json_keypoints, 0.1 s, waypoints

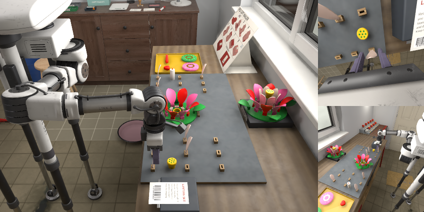R 581 -304 83, 0 0 -100, 1 -100 0, 40. Base. Camera 628 -945 733, -4 82 -57, 100 3 -3
{"arm": {"points": [581.0, -303.2, 203.1, 581.1, -273.5, 82.9, 581.5, -333.9, 83.2]}, "base": [0.0, 0.0, 0.000]}

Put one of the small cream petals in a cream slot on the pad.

{"arm": {"points": [579.8, -302.0, 203.3, 581.1, -280.7, 83.1, 581.3, -325.5, 83.5]}, "base": [0.0, 0.5, -0.001]}
